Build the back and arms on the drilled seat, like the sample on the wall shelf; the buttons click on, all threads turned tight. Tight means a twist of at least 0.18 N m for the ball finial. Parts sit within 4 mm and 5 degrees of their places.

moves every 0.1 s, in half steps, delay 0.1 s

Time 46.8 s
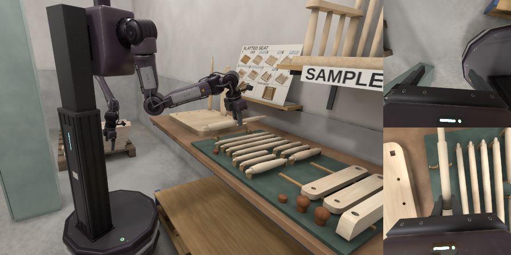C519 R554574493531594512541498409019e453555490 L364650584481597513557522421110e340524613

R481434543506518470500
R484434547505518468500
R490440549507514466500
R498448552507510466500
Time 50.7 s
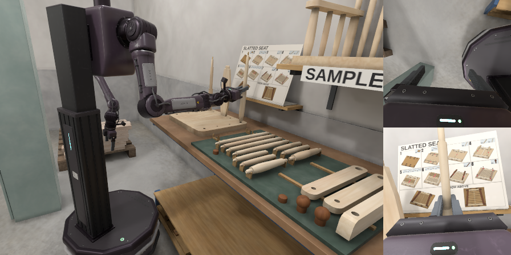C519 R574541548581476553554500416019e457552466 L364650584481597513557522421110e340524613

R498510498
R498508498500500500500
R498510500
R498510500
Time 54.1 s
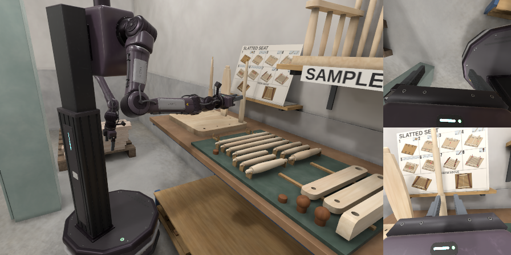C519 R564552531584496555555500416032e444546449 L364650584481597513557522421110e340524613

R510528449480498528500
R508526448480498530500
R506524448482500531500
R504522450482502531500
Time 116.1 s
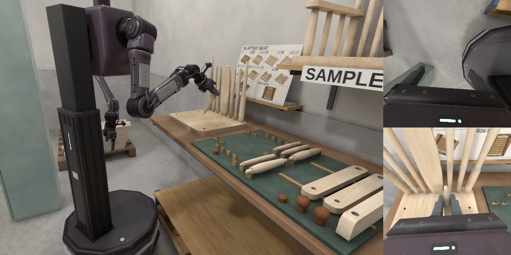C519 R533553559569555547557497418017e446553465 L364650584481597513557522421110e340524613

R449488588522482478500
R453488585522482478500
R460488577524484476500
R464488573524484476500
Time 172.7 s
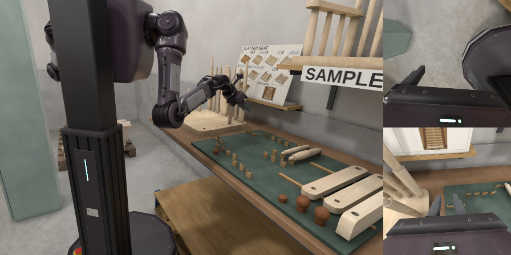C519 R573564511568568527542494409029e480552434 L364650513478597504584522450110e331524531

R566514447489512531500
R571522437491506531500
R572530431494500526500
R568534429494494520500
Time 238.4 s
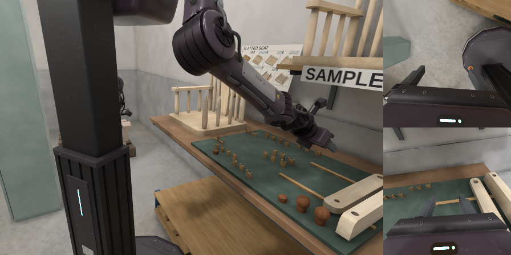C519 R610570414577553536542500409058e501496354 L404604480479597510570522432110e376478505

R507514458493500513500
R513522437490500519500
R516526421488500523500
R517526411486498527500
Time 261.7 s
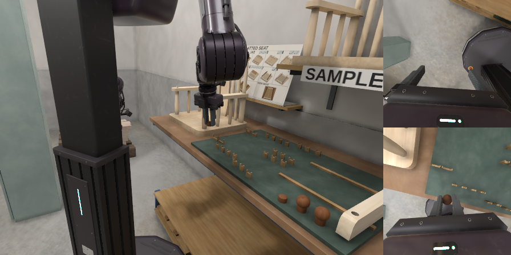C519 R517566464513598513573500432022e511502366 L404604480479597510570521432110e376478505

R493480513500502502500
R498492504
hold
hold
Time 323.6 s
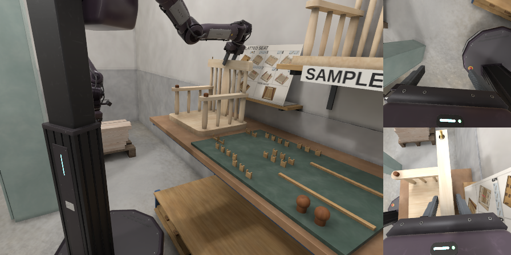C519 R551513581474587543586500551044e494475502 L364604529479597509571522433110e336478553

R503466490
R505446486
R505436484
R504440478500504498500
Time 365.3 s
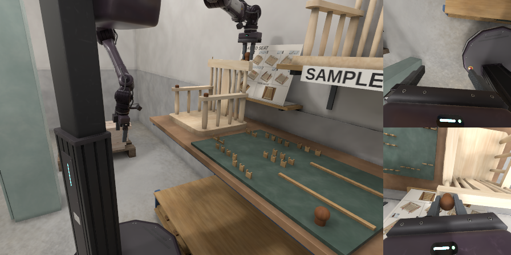C519 R571505546500600500433500574031e518446476 L407604515482597514551521417110e386478545

R498498494500498502511
hold
R497500492502500500500
R497498492
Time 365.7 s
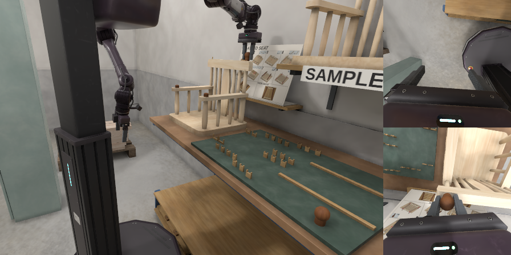C519 R571505546500600500432500574041e518445476 L407604515482597514551521417110e386478545

R496496494500496500500
R499496492500460500500e504514494
R499498492500418500500e505532490
R499500492500398500500
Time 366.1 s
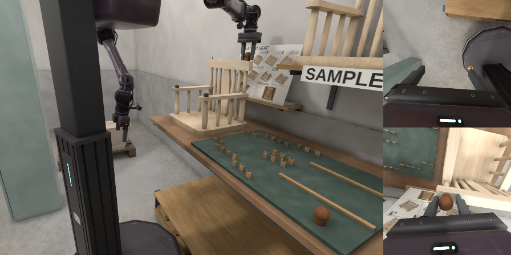C519 R571504546500600500419500558042e518449475 L407604515482597514551521417110e386478545

R499498492502394500500
R499498492502396500500
R499498492500396500500
R498498494500396500500
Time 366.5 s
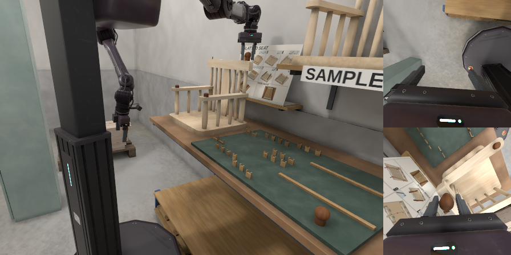C519 R571505546500600500402500482042e520457472 L407604515482597514551521417110e386478545

R498498494500396500500
R498498494502396500500
R498498494500396500500
R498498494500396500500
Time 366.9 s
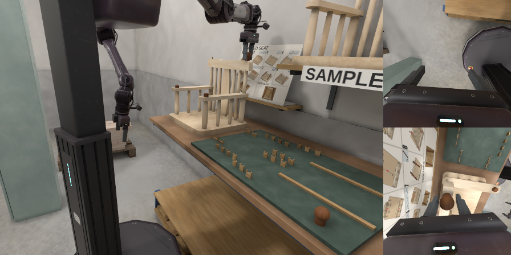C519 R571505546500600500444500417042e521460470 L407604515482597514551521417110e386478545

R498496496500396502500
R498498494500394502500
R498498494502394500500e520468498
R498498494502396500500
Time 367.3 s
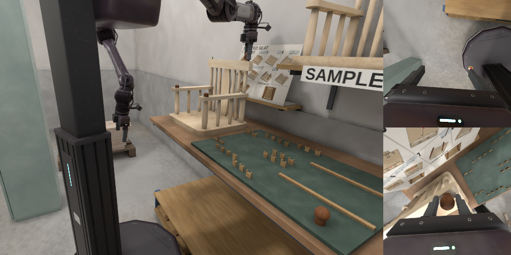C519 R571505546500600500521500402042e524457469 L407604515482597514551521417110e386478545

R496496494500396500500
R496498494500396500500
R496498494500396500500
R496496494500396500500e504476504
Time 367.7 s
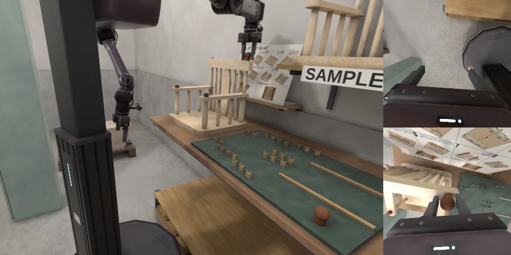C519 R571505546500600500585500447042e527448470 L407604515482597514551521417110e386478545

R497496492500396500500e500496500
R495500492500394500500e500500498
R497498492500394500500e500494502
R496498494500396500500e498498502
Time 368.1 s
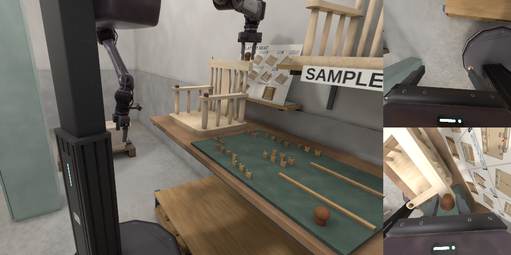C519 R571504546500600500597500524042e527448470 L407604515482597514551521417110e386478545

R496498494500396500500e498498502
R496498494500394500500e500492500
R496498494502394500500e502492500
R497498492502394500500e500500502
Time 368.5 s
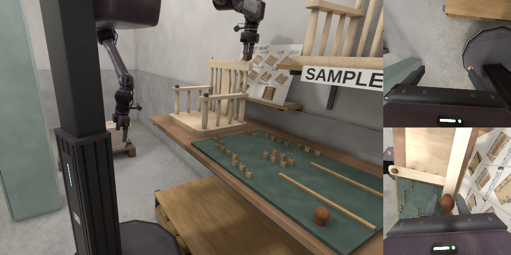C519 R571504546500600500551500586042e527448470 L407604515482597514551521417110e386478545

R497498492500394498500e500498500
R496498494500394498500e500490502
R496498494500394500500e500494500
R499496492500396500500e500498500
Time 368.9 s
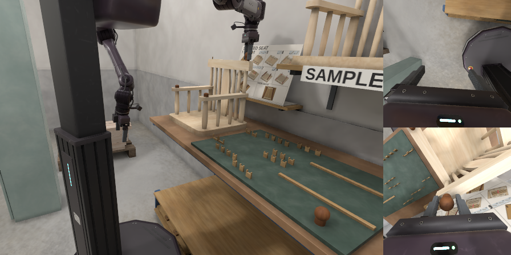C519 R571504546500600500473500596042e527448470 L407604515482597514551521417110e386478545

R497498492500396500500e500498500
R496498494500394500500e502488498
R496498494500398500500e502486500
R498496494502434500500
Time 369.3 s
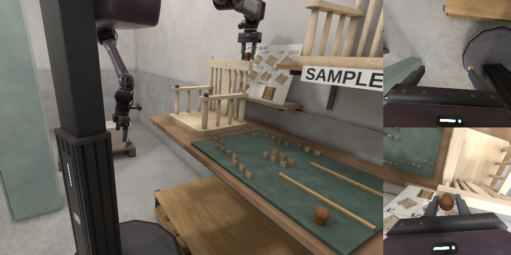C519 R571504546500600500413500548042e527447470 L407604515482597514551521417110e386478545

R497498492
hold
R497498492500500500500
hold
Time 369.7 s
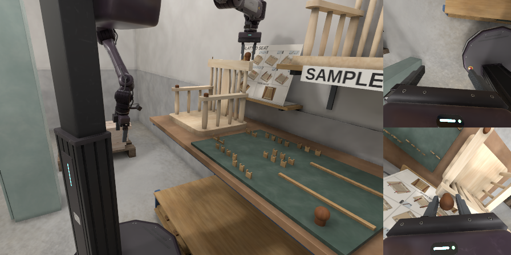C519 R571504546500600500405500530042e527447469 L407604515482597514551521417110e386478545

hold
R496498494500500500460
R496498494500500500460
R496498494500500500460
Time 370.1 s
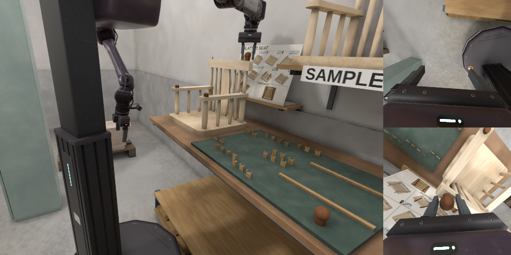C519 R571504546500600500405500530042e527446470 L407604515482597514551521417110e386478545

hold
R497498492500500500462
hold
R497498492500506500500
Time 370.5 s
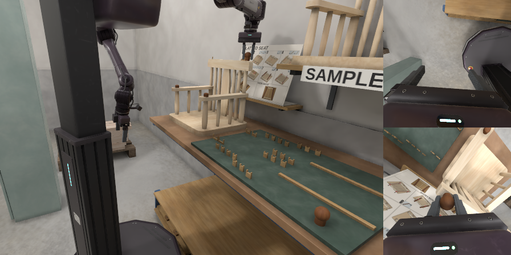C519 R571504546500600500405500530031e527446470 L407604515482597514551521417110e386478545

R496498494500540500500e494518500
R496498494502580500500
R494498494502602500500
R494498494500606500500
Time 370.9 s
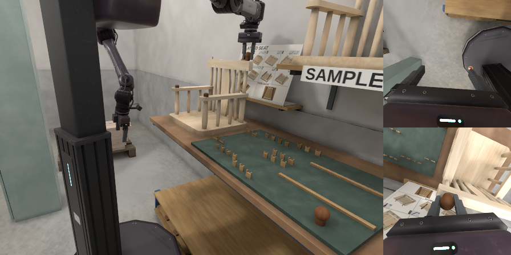C519 R572504546500600500432500573031e525453469 L407604515482597514551521417110e386478545

R496498494500604500500
R496498494500604500500
R496498494500604500500
R496498494500604500500
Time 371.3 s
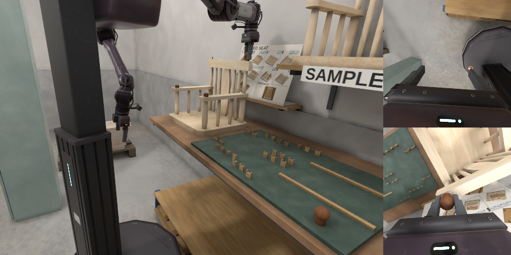C519 R571504546500600500505500600031e522459470 L407604515482597514551521417110e386478545

R496498494500604500500
R496498494500604500500
R498498494500606500500
R498498494500606500500
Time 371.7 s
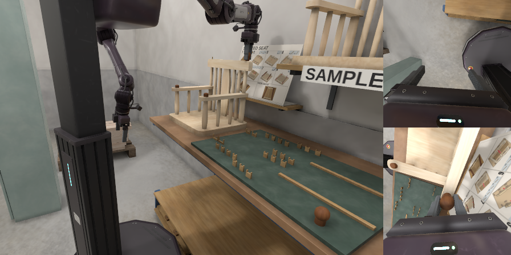C519 R571504546500600500575500566031e521460470 L407604515482597514551521417110e386478545

R498498496500604500500e495468516
R496498496500604500500
R496498494500604500500
R498498494500604502500e495446518
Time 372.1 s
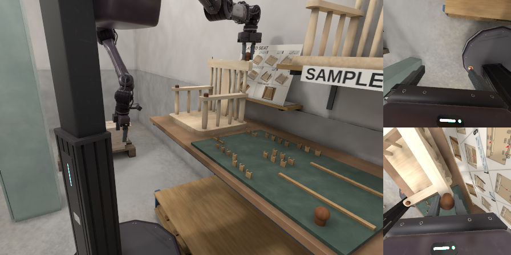C519 R571504546500600500600500492031e519455473 L407604515482597514551521417110e386478545

R498498494500604502500
R497498492500604500500e497464510
R497498492502604500500e500484504
R497498492502606500500e502498500
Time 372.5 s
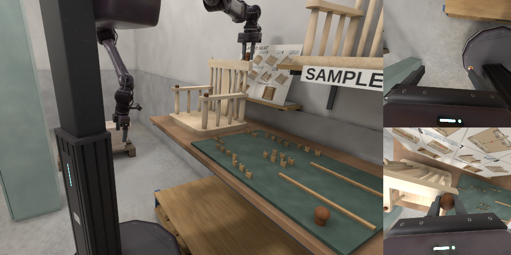C519 R571504546500600500564500424031e518448475 L407604515482597514551521417110e386478545

R496498494502606502500e504500498
R498498494502604502500e504494498
R498498494502604500500e502494500
R496498494502606500500e502498500
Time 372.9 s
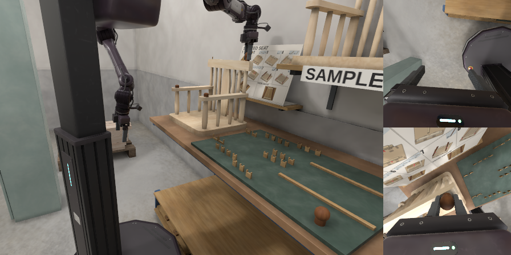C519 R571505546500600500490500400031e518448475 L407604515482597514551521417110e386478545

R496498494500606500500e502502498
R498498494500606500500e502500498
R498498494502608500500e502494500
R498498494502608500500e502492500
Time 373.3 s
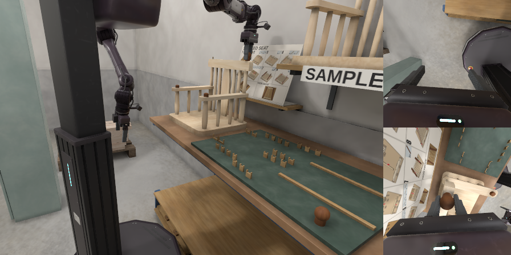C519 R571504546500600500422500437031e518448475 L407604515482597514551521417110e386478545

R497500492500608500500e502496500
R497500492500610500500e502498500
R497500492500610500500e502496500
R497500492500610500500e502490502
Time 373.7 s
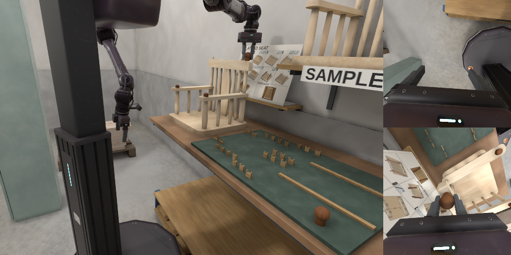C519 R571504546500600500401500512031e518448475 L407604515482597514551521417110e386478545

R497500492500608500500e502490502
R497500492500604500500e502488502
R497500492500568500500
R497500492500528500500
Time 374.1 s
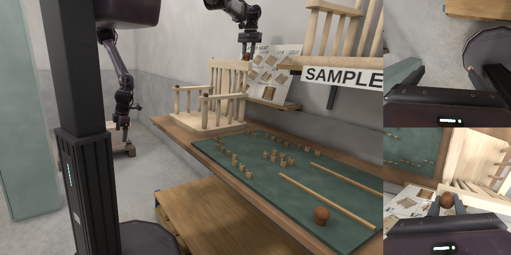C519 R571504546500600500429500570031e518446476 L407604515482597514551521417110e386478545

hold
hold
R496500494500504500513
hold
hold
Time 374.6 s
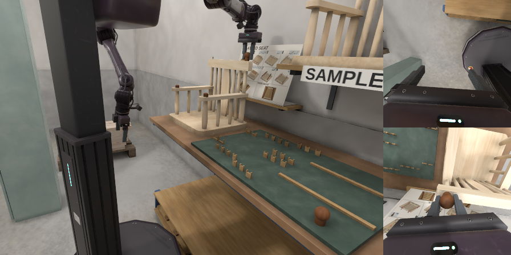C519 R571504546500600500431500572031e518446476 L407604515482597514551521417110e386478545

hold
hold
hold
R499488492
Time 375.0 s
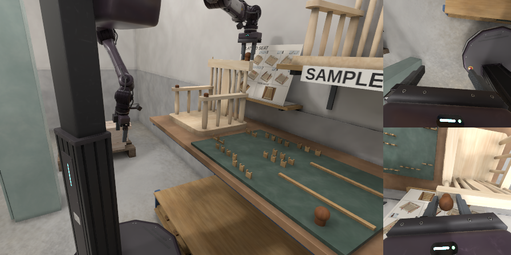C519 R571505546500600500432500573044e518446476 L407604515482597514551521417110e386478545

R497466492
R497448492500498500500
R495440492500494500500
R493446493500490498500
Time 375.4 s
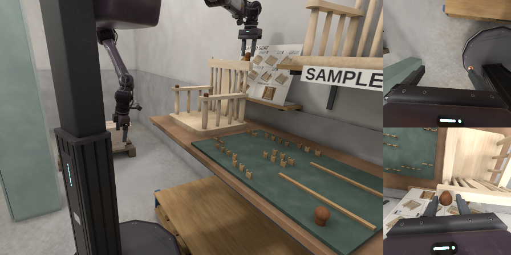C519 R571497546500600500431500572044e518442476 L407604515482597514551521417110e386478545

R490462497500486498500
R488476499500480500500
R486486503500472500500
R484490505500466500500
